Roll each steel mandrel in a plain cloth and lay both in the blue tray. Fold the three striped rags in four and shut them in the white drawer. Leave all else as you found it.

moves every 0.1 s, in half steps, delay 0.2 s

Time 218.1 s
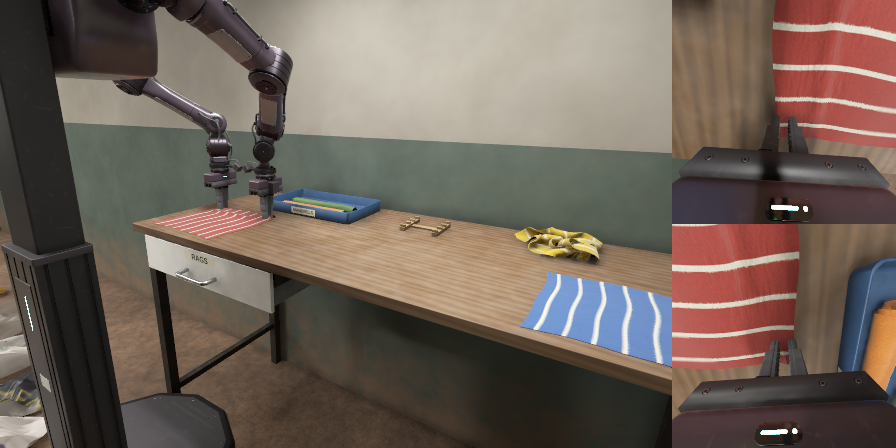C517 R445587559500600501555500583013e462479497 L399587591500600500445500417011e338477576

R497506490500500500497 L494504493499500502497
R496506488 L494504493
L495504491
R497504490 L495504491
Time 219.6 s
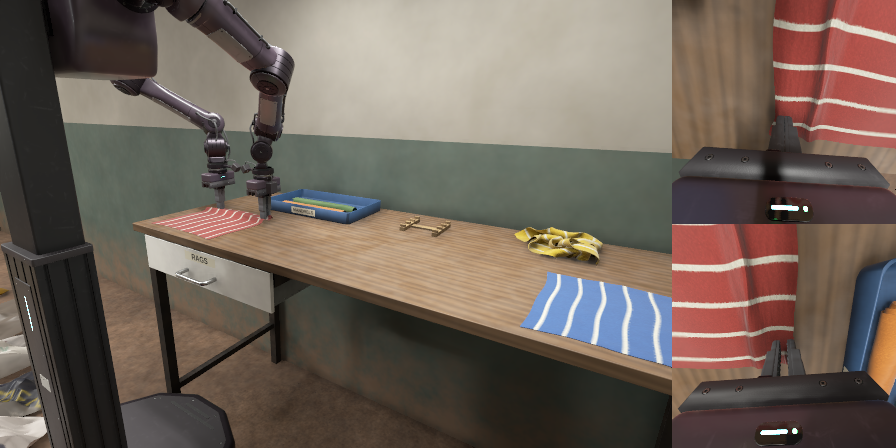C517 R443587558500600501555499583009e463479496 L398587589500600500445500417000e336477576

L500486496500500500520
L500488494
L498494495500500500527
L497498492
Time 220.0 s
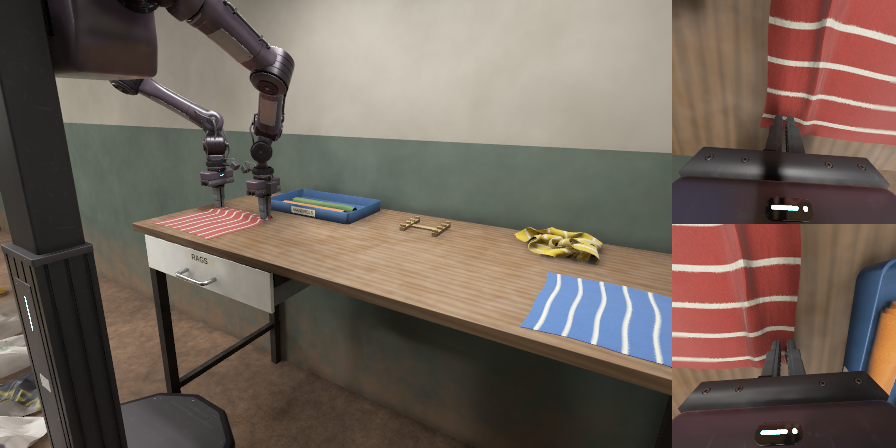C517 R443587558500600501555499583009e463479496 L397585588500600500445500417019e335476577

L495498491500500500506
L497498492
L496498494
L498500495
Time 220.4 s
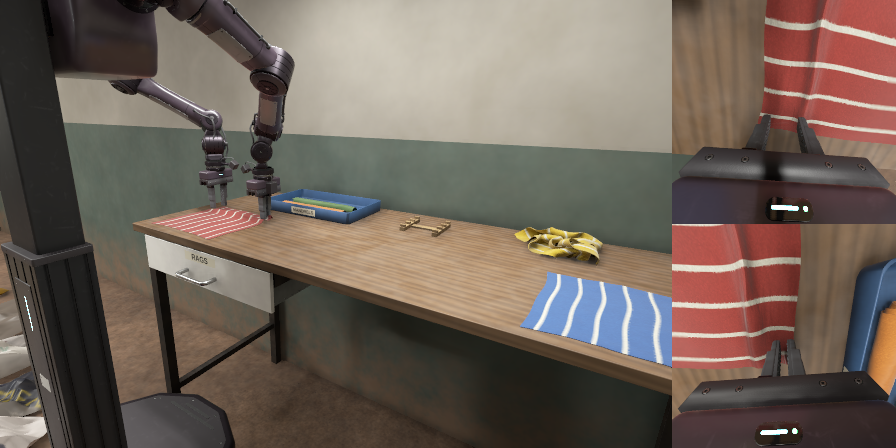C517 R443587558500600501555499583009e463479496 L396585587500600500445500417038e334476577

hold
L500506496
L500510496
L499510497
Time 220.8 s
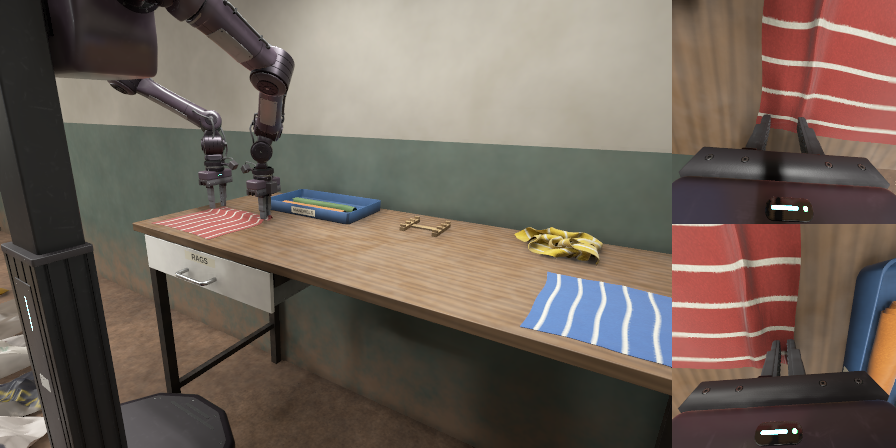C517 R443587558500600501555499583009e463479496 L396586587500600500445500417038e334476577

L500506500
hold
hold
L501502498
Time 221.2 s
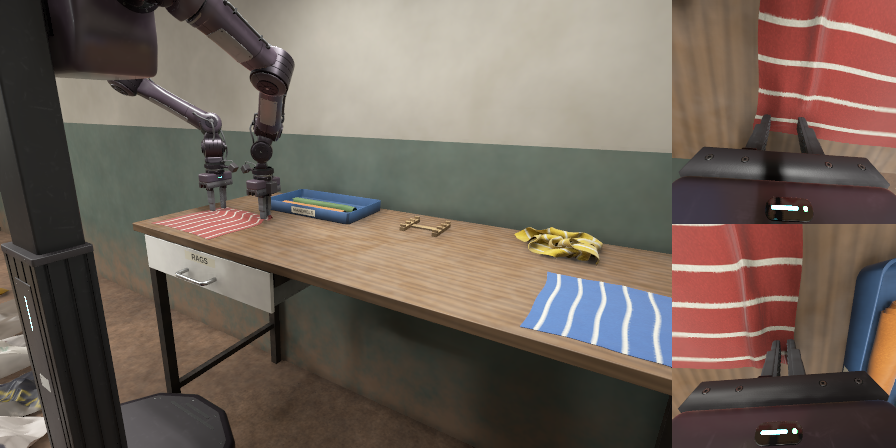C517 R443587558500600501555499583009e463479496 L396587587500600500445500417038e334477576

L503502499
L503502499
L503502499
L503502499
hold
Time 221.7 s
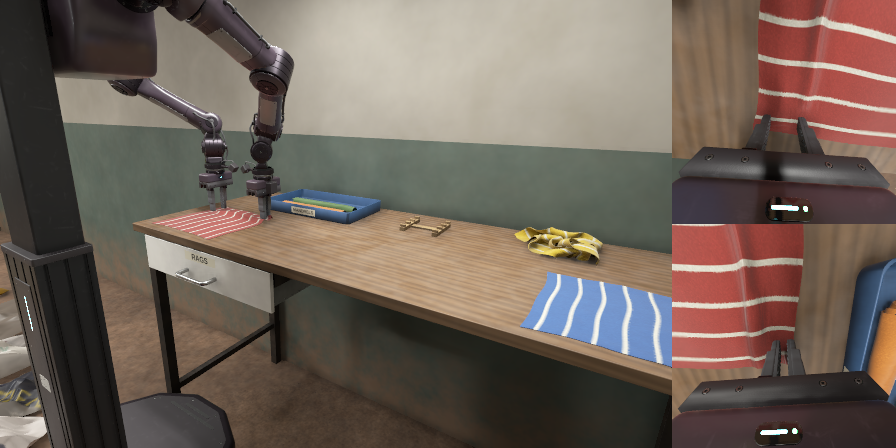C517 R443587558500600501555499583009e462479496 L396587587500600500445500417038e335477576

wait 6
L501502498500500500496
hold
hold
hold
L499504497
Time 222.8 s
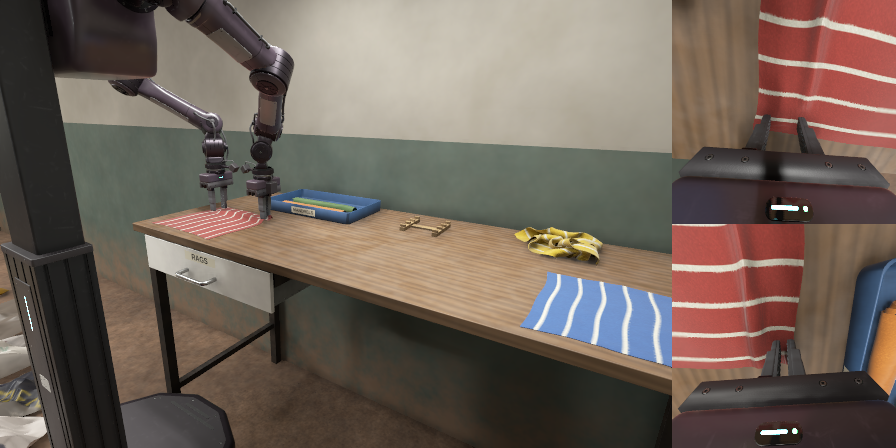C517 R443587558500600501555499583009e463479496 L397587587500600500445500417034e335477576

hold
L499502497500500500496
hold
L498502495
hold
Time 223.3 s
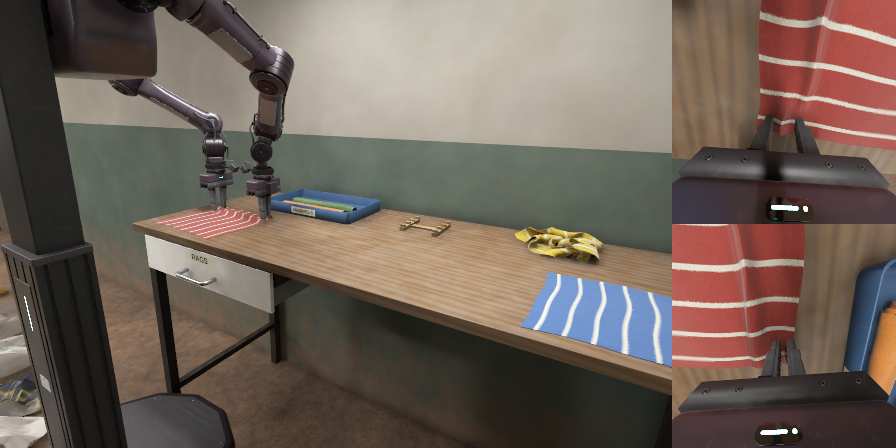C517 R443587558500600501555499583009e463479496 L397587587500600500445500417030e335477576

L498504495500500500496
hold
hold
hold
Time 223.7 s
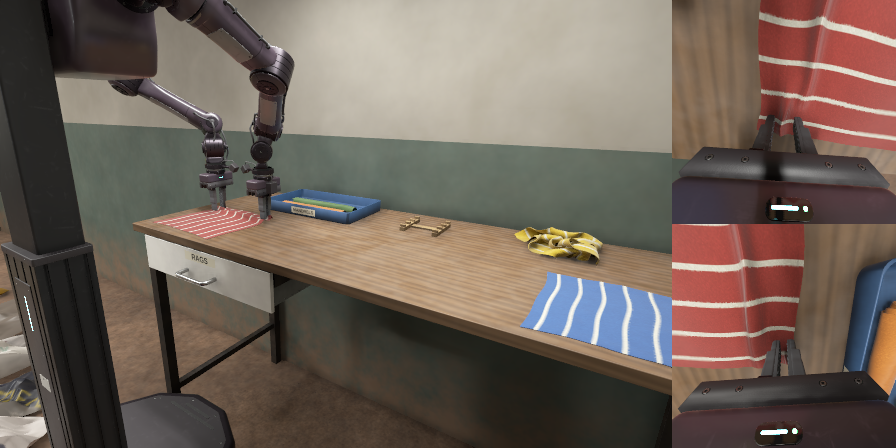C517 R443587558500600501555499583009e463479496 L397587587500600500445500417026e335477576

L498502495500500500496
L498504495
hold
hold
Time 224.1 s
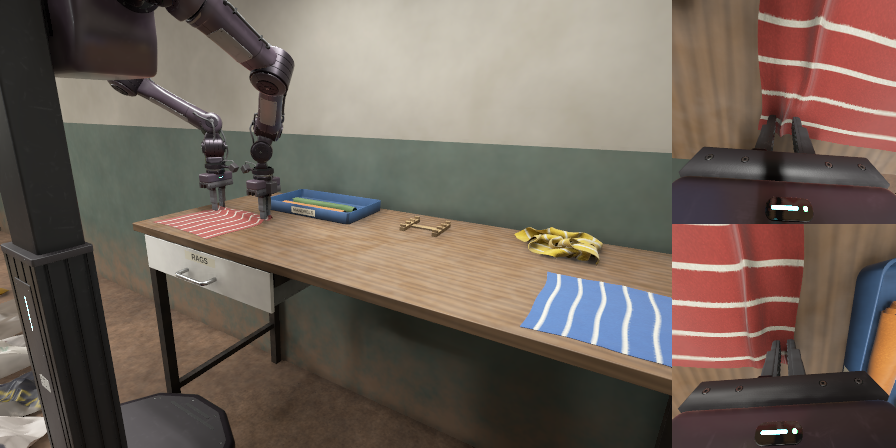C517 R443587558500600501555499583009e463479496 L397587587500600500445501417022e335477576

L498504495499500502497
hold
hold
L497504497500502500497
hold
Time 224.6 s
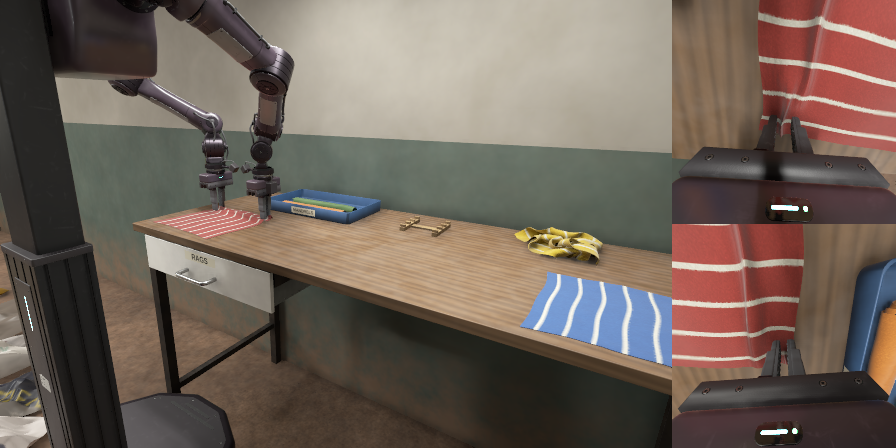C517 R443587558500600501555499583009e463479496 L397587586500600500445500417020e335477576

hold
L497504497500500500497
L496504494
hold
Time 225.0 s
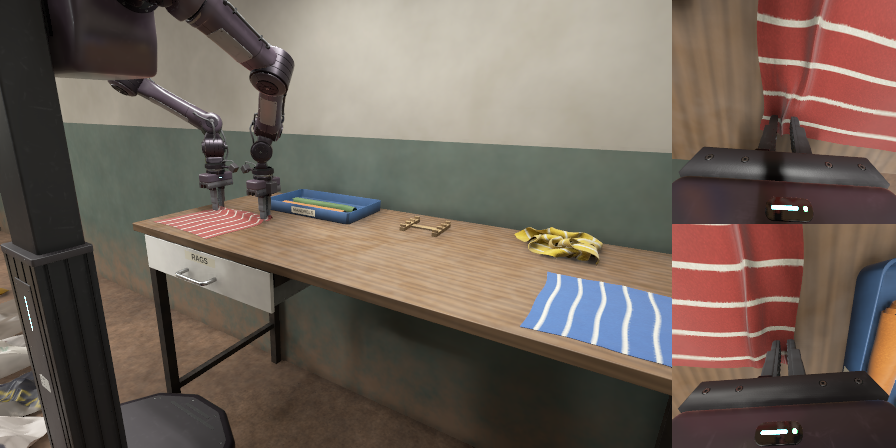C517 R443587558500600501555499583009e463479496 L397587586500600500444500417014e335477576

hold
L497504497499500502497
L496504494
hold
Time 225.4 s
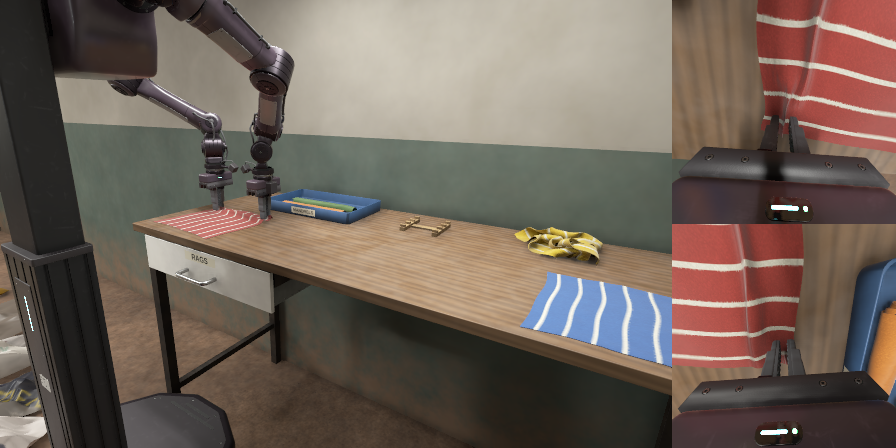C517 R443587558500600501555499583009e463479496 L396587586500600500444500417011e335477576

hold
L497504497500500500497
L496504494
hold
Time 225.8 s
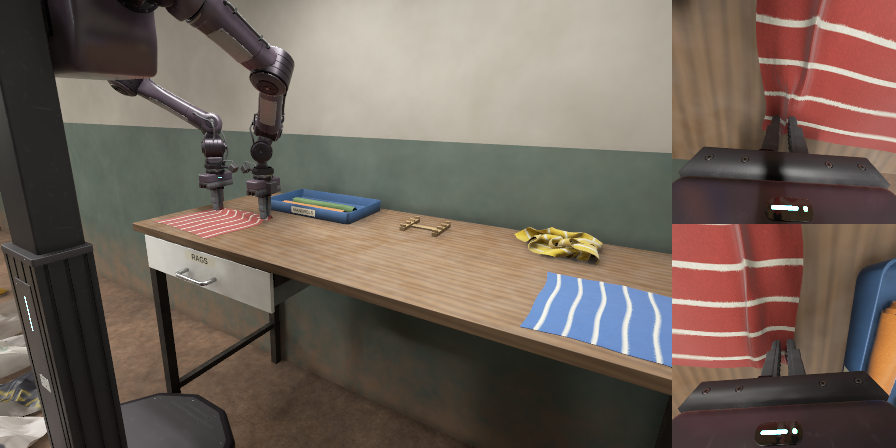C517 R443587558500600501555499583009e463479496 L396587586500600501444500417007e334477576

hold
L497504497498500499497
L495504496
L495504496499500502504
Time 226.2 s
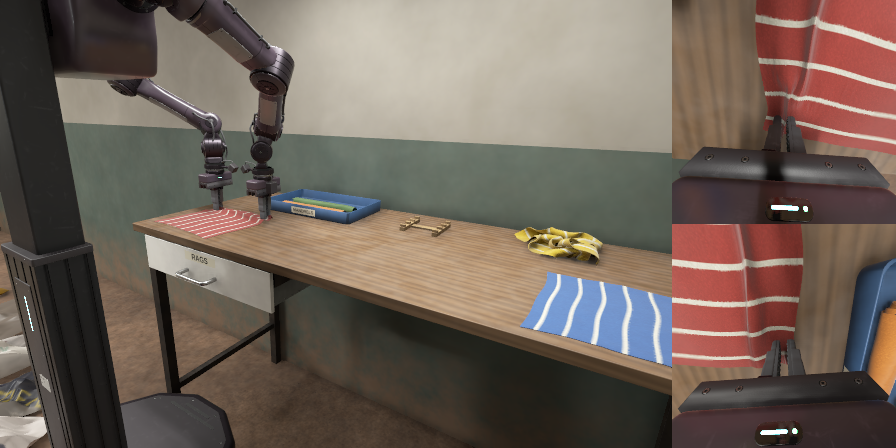C517 R443587558500600501555499583009e463479496 L396587586500600500444500417003e334477576

hold
L495506496500500500495
L496504494500500500500
hold
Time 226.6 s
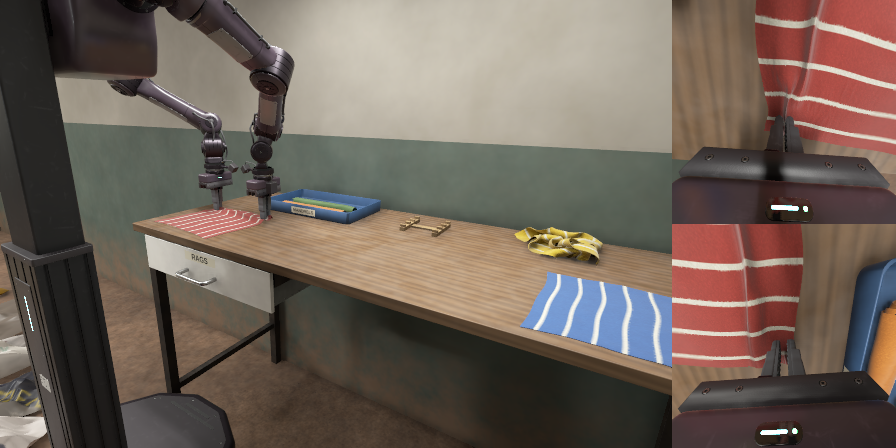C517 R443587558500600501555499583009e463479496 L396587586500600500444500417003e334477576

hold
hold
hold
hold
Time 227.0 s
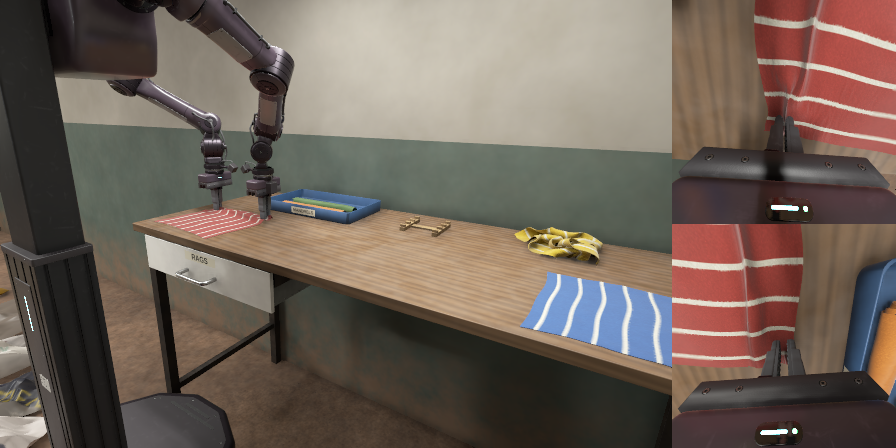C517 R443587558500600501555499583009e463479496 L396587586500600500444500417002e334477576

L495504496
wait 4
R497502490 L496502494
R495496490 L494498493
R495488490 L492492493
R494478489500502500500 L493486491502500501500
R489470485 L492480488503500499500
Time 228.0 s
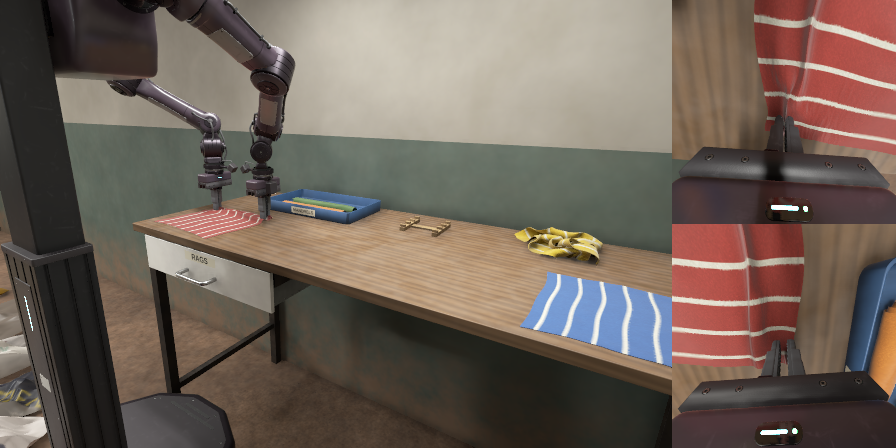C517 R443587557500600500555500583009e464479495 L395587585500600500444500417002e333477577

R486468482503500499500 L491478486503500497500
R483466478503500497500 L487476484
R482464474503500497500 L488476482503498497500
R481464473503500497500 L486476482505500498500
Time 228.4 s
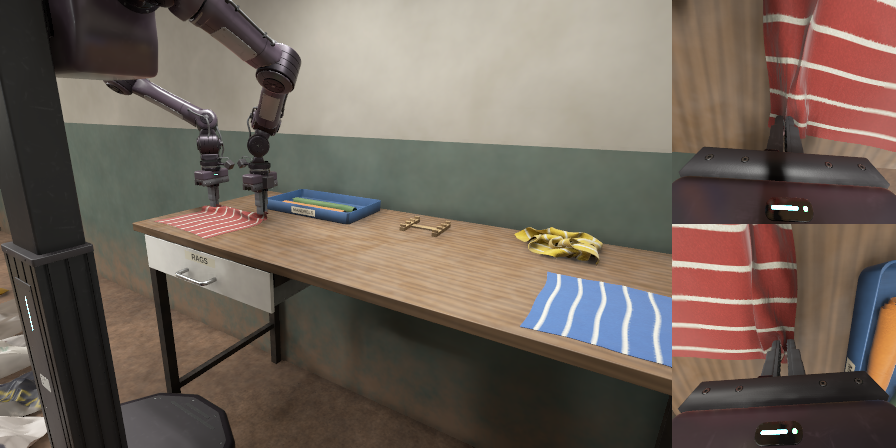C517 R441581553501600502556498583009e469477492 L394583583501600502444502417002e328475578

R481468473503500497500 L484476481505500498500
R477470472505500498500 L484478481503500497500
R478470470505500498500 L485480479503500497500
R476472467503500497500 L484480476505500498500
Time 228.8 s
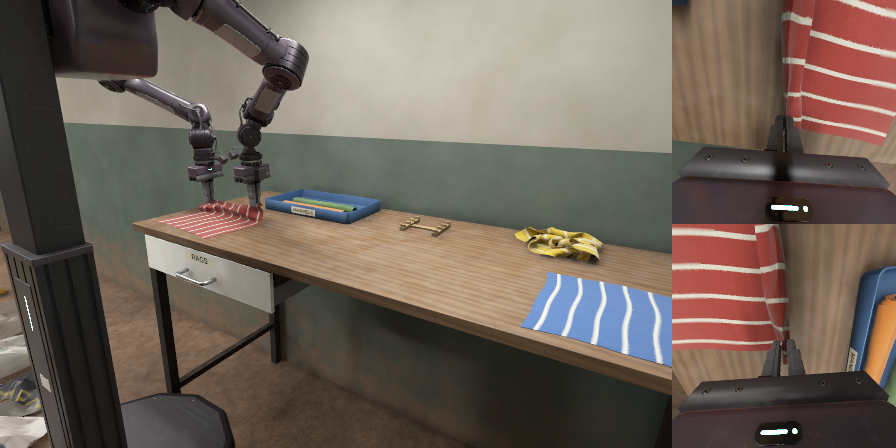C517 R436573548503600504556494583009e473475487 L390578579503600505445506417002e321474579

R476472467504500495495 L481480477506500496500
R476474467506500496500 L481482477506500496500
R475478466505500498500 L482484476506500496500
R473484466505500498500 L482490476505500498500
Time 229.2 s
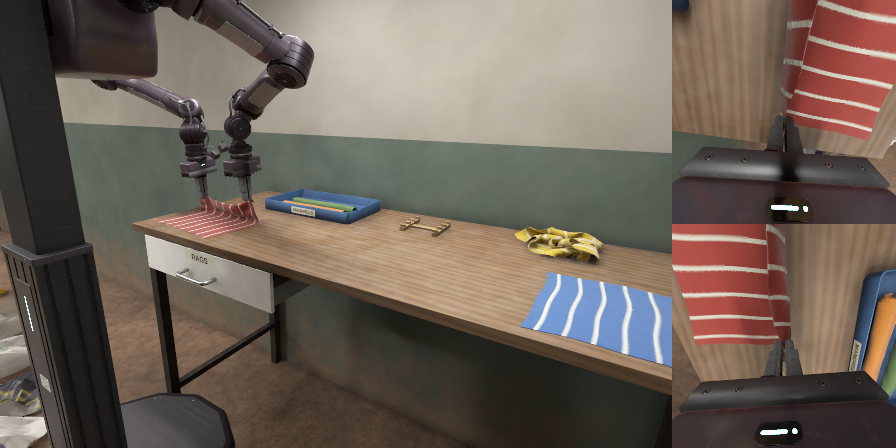C517 R431567541506599509556490582004e476475483 L387574575506599509445511417002e315472579

R473492466506500496500e501500498 L482496476505500498500
R475504466504500495500 L482504476506500496500
R476516469503500497500 L482510476506500496500
R474524468503500497500 L483514478503500497500
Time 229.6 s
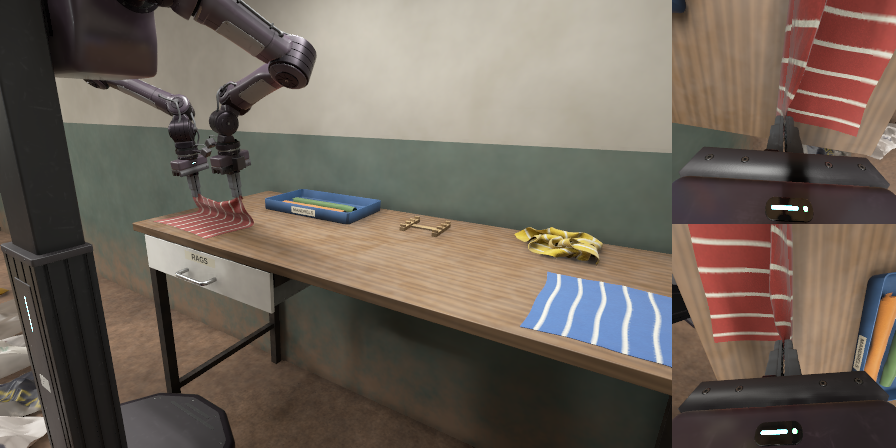C517 R426564534509599513555484582002e476475482 L383572570508599513445515418002e310472578

R476528467503500497500 L485518479503500497500
R479528470 L484520481
R481530473503500499500 L486520482503500499500
R485522479 L491514486e500502500
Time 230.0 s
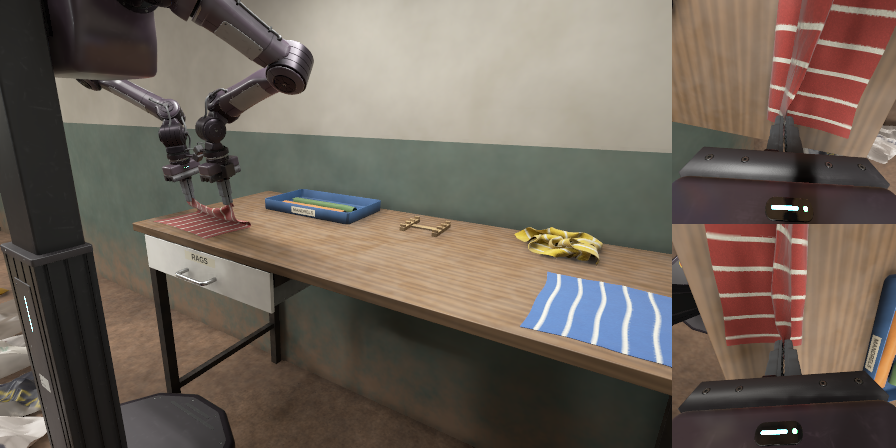C517 R420570528511598515555482581002e474480480 L379576565510598516445519418002e307473576

R489514485503500499500 L494510489501500498500
R497506492 L498504495
hold
hold
